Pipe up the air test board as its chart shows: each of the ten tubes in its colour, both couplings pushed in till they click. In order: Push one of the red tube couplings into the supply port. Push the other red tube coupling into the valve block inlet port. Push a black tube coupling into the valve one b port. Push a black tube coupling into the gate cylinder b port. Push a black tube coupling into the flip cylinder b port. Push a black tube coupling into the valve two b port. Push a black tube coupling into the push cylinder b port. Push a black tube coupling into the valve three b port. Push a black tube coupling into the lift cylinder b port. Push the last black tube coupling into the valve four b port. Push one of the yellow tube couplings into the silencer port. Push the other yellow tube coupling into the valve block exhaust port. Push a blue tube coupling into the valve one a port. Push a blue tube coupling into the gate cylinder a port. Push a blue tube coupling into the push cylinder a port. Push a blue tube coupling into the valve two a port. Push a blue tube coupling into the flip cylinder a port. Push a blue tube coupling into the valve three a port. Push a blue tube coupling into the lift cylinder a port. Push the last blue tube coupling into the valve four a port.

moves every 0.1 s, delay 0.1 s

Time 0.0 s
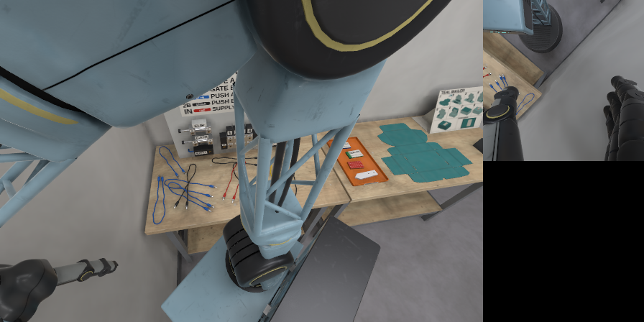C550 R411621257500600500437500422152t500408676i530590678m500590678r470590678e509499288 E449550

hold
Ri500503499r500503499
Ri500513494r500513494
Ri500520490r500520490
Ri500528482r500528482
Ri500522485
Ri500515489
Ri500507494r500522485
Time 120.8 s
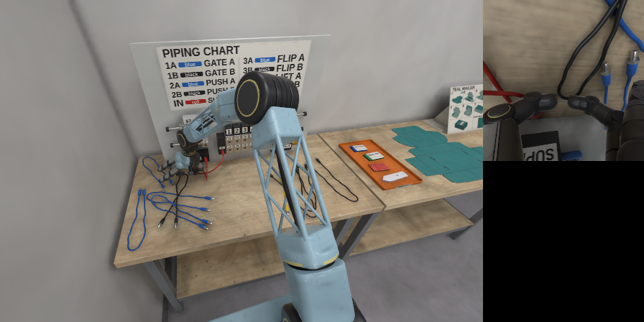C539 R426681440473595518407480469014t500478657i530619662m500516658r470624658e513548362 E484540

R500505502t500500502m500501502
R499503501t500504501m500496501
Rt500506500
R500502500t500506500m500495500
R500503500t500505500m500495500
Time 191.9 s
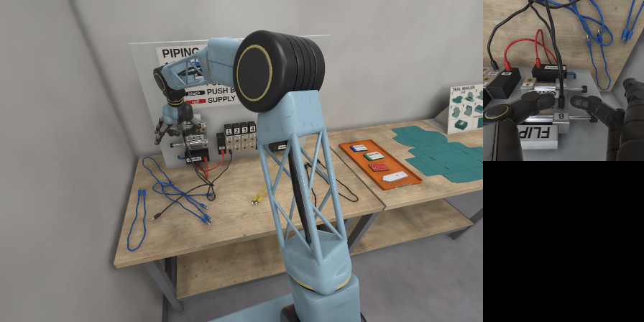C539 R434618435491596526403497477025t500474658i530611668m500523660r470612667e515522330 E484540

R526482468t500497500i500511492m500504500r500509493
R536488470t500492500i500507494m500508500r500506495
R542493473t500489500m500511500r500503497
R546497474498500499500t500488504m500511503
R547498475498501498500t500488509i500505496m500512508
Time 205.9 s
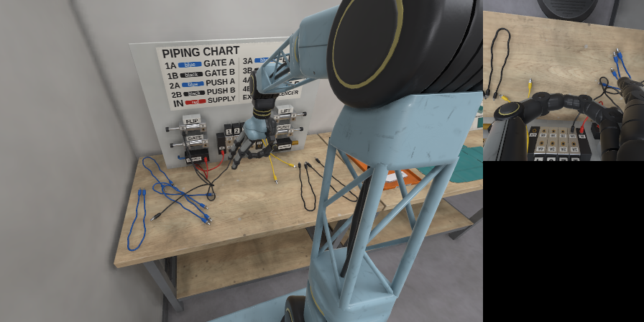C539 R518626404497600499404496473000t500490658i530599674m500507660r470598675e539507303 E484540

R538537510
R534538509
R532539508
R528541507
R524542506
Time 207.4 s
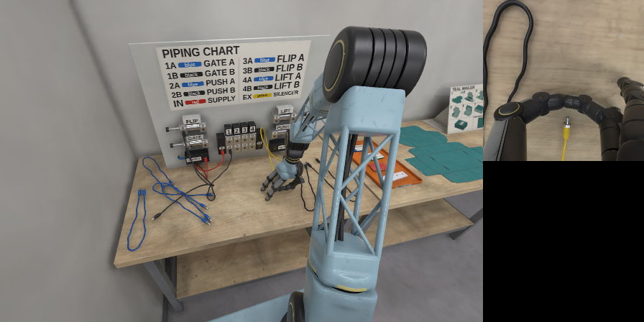C539 R550681412497600498404496473000t500490658i530599674m500507660r470598675e551524338 E484540

Rt500507494i500507497m500487490r500507496
Rt500494499i500516491m500503497r500518489
Rt500486500i500520487m500515500
Rt500485501i500519486m500516501r500516489
Rr500512490
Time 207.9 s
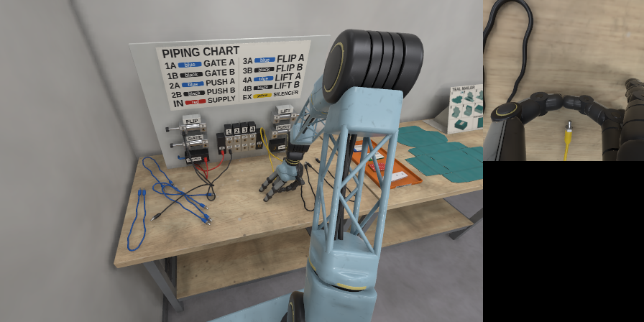C539 R550682413497600499404496473007t500483657i530615665m500514658r470615665e551525338 E484540

Rt500494500
Ri500502498
hold
hold
R500499500m500501500
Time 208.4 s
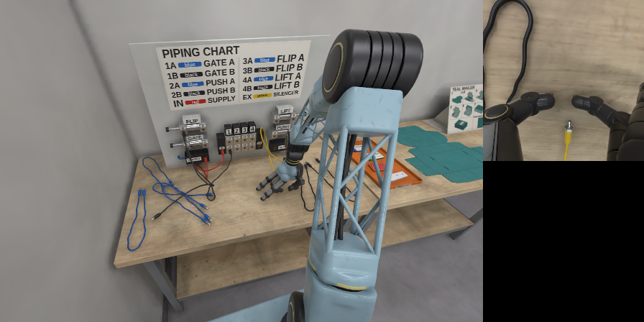C539 R550682413497600499404496473025t500474657i530624657m500523660r470625657e551525338 E484540

R500495500t500496500m500505500
R500491500t500499500m500502500
R500489500t500496500m500504500
R500489500t500499500m500501500
R500493500t500495500m500504500
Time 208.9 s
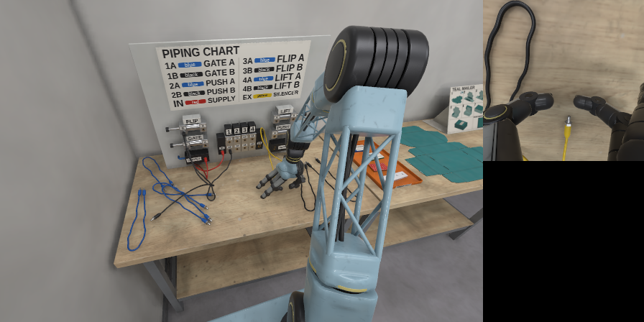C539 R550677413497600499404497473032t500472657i530624657m500527660r470625657e550523335 E484540

Rt500493501m500507500
Rt500490505m500510504
Rt500488509m500511509
Rt500488513m500510513
Rt500489514m500507512
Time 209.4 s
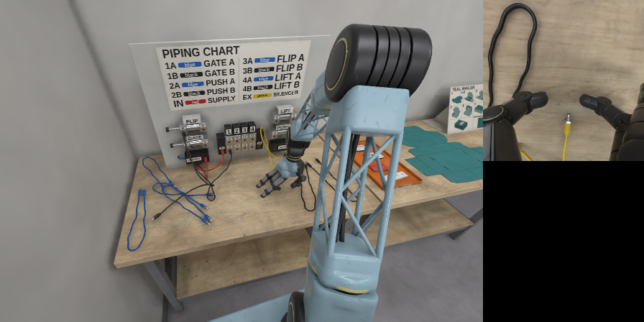C539 R550677413497600499404496473058t500459665i530624657m500540669r470625657e550522335 E484540

Rt500490510m500511509
Rt500491505m500510505
Rt500494502
hold
hold
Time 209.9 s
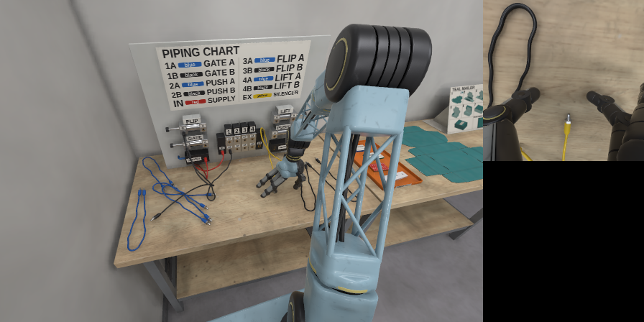C539 R550677413497600499404496473083t500445676i530624657m500552678r470625657e550522335 E484540

Rt500499499
hold
Rt500499500
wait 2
R500496500
R501491501t500502500m500498500
R502487506501499500500t500505500m500494500
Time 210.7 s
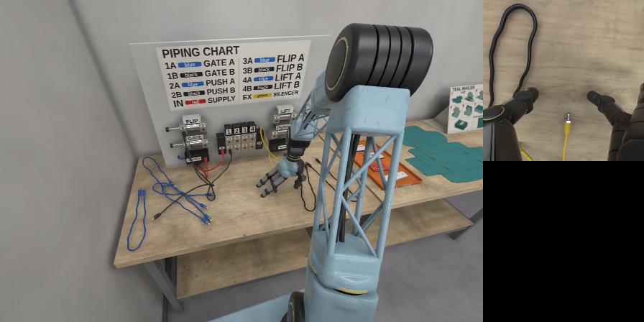C539 R550675413497600499404496473084t500445676i530624657m500552678r470625657e550522334 E484540

R504485514501498501500t500509497m500491496
R508485524502496501500t500511492m500489491e503503503
R511487533503495501500t500512487m500489486
R513490540504494502500t500511484m500490486
R515494545504493502500t500511488m500490491
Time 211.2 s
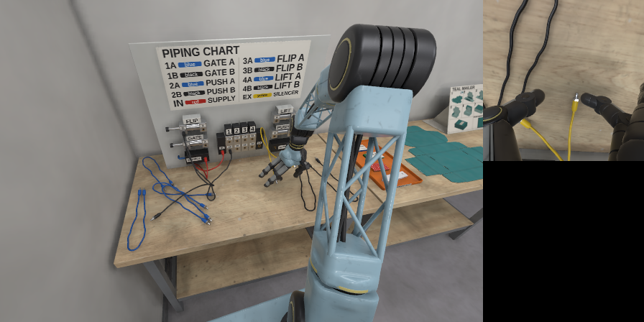C539 R555667427494600503406496466053t500460665i530624657m500536664r470625657e554524337 E484540

R516496547504493502500m500490496
R515496548505493502500t500505497m500490499
R515495547505493503500t500503500m500494500
R515495546505494503500t500503501m500496500
R514496541505495502500t500505502
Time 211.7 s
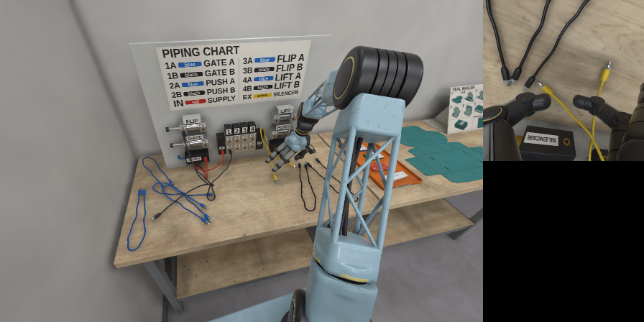C539 R563665453489599509412494453032t500469657i530624657m500524660r470625657e563535349 E484540

R511497533504495502500t500504501m500498499r500500501
R507497523503496501500t500506498i500496503m500492496r500496504
R505499514t500501500i500501500m500500499r500500501
R501499506t500501499i500501500m500498499r500499501
R500499502501500500500t500500501i500503498m500504502r500502498
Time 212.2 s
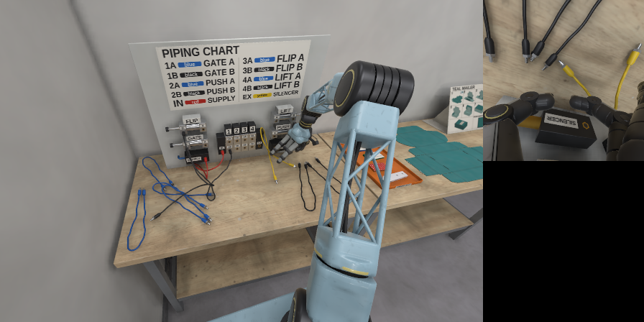C539 R567664465487598511415495448024t500474657i530624657m500521658r470623658e567541355 E484540

hold
hold
R502497495501501500500t500499500m500503500r500502498
R505492489501502500500t500496500m500506500
R509484481501504501500t500494500m500507500
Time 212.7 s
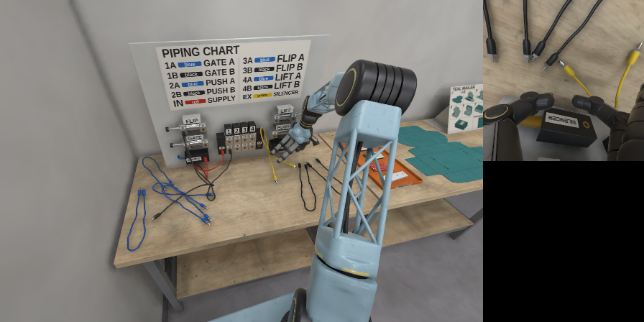C539 R568662463487598513414495449028t500473658i530625657m500525660r470623659e567539352 E484540

R513479474501506501500
R515474468502508500500
R512471464502509500500e491469462
R501473467503508500500
R487477473504508501500
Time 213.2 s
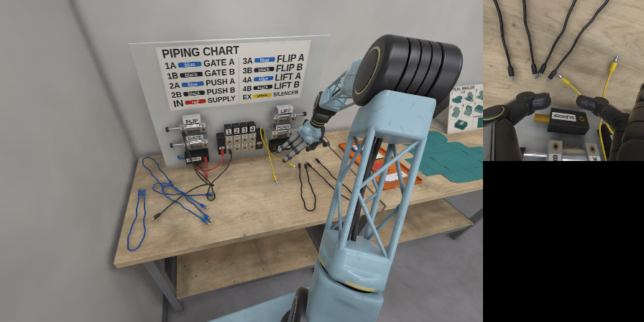C539 R573648446489597520408497462039t500468658i530625657m500530660r470623659e564524334 E484540

R470482480504507501500
R457485484505506501500
R451487487506506500500
R450487488506505500500
R454488489505504501500
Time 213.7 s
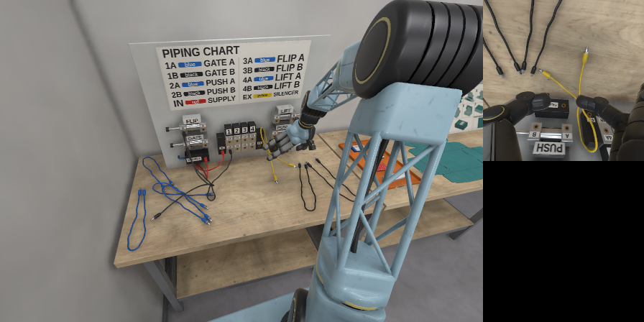C539 R551640438491594531404499474039t500468658i530625657m500530660r470623659e552513318 E484540

R461490491504504501500
R473493494503503500500
R483496496502502500500
R492498498
hold
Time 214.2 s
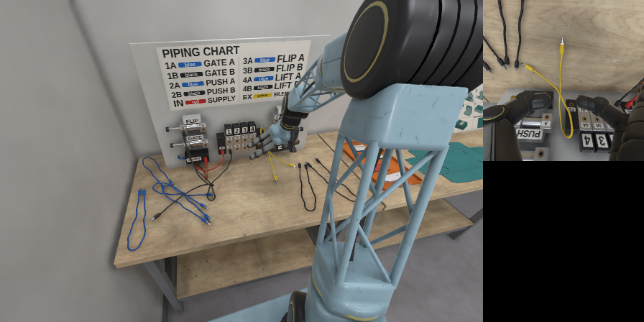C539 R538637434492593537402500479039t500468658i530625657m500530660r470623659e546510311 E484540

hold
hold
R500505506501497501500t500502500m500497500r500502498
R500512514502494503500t500504499i500499501m500496499r500501499
R502521525502490505500t500502500i500499500m500499500r500502498
R502527534503486506500t500502500m500498500r500502498
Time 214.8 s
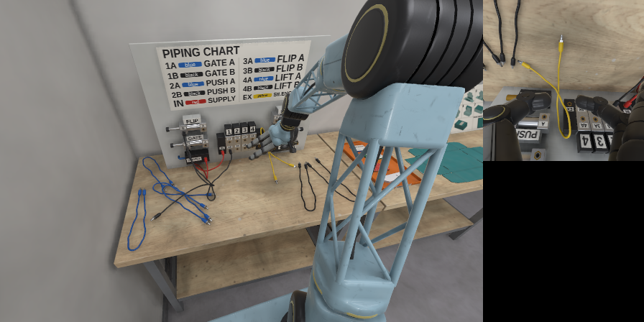C539 R537640439487592538404498472034t500470657i530625657m500528659r470622659e551514319 E484540

R502531537503485507500t500504499i500497502m500494498r500499500
R501530536503486507500t500499500i500503497m500499500r500503497e538531542
R499526529502489505500t500499501i500503497m500501501r500505496e526527535
R495523522502493503500t500498501i500503497r500503497e517522528
R493520517i500503497r500505496e509517521
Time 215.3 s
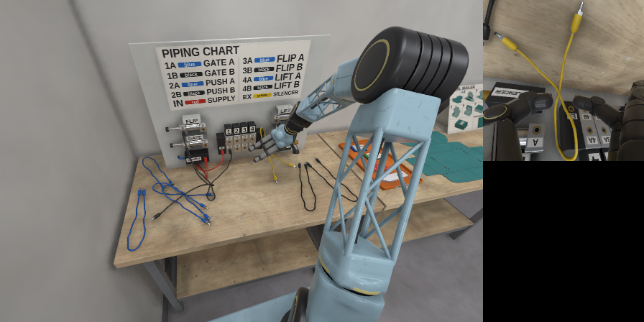C539 R537655456470589535414490450032t500471658i530618663m500526660r470622660e566528339 E484540

R494518514501500501500i500503497e503514517
R493516511i500505496
R493515510
R495512508i500505496
R497507506i500505496
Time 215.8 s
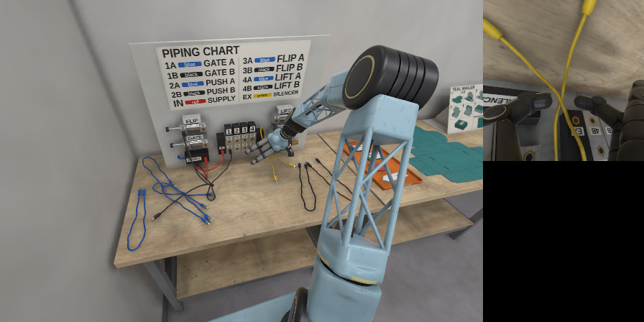C539 R533665463468588535414489449033t500470658i530620662m500527660r470625657e567534347 E484540

R498503502i500504496
hold
Ri500504496
Rt500502500i500504496m500498500
Rt500505500i500504496m500495500
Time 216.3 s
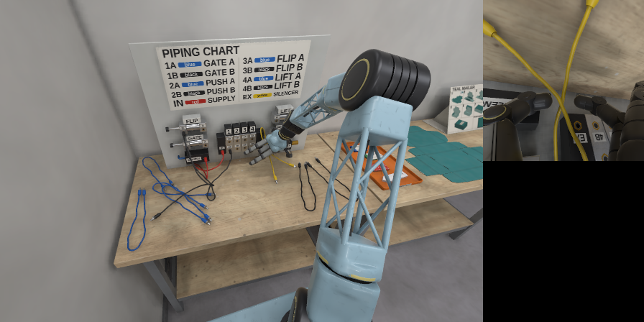C539 R533666464468588536414490449033t500470658i530621661m500527660r470625657e566535348 E484540

Rm500495500
Rt500504500m500495500
Rt500503500m500495500
Rt500503500m500495500
Rt500503500m500495500
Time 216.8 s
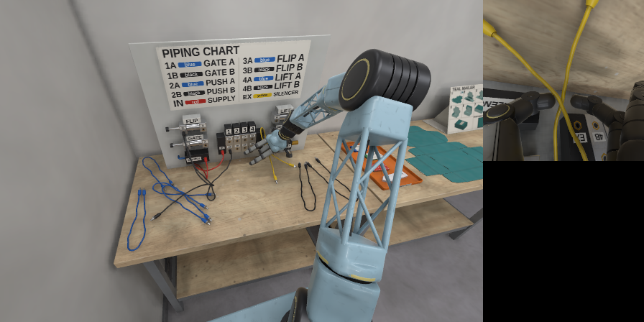C539 R533666464468588536414490449020t500476658i530620661m500519660r470625657e566535348 E484540

Rt500504500m500495500
Rt500504500m500495500
Rt500504500m500495500
Rt500504500m500495500
Rt500504500m500495500
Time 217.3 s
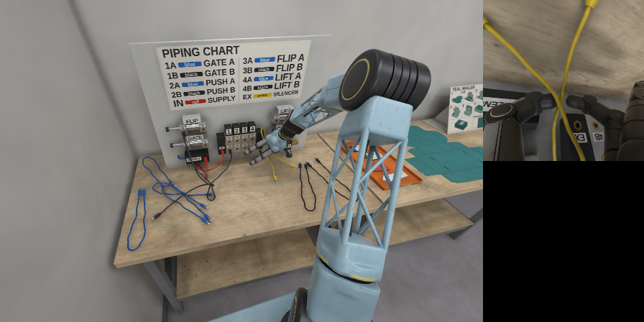C539 R533666464468588536414490449008t500480659i530620661m500512660r470625657e566535348 E484540

Rt500505499m500495500
Rt500505499m500495500
Rt500505499m500494499
Rt500503499m500497499
Rt500507496i500503497m500489494r500497502
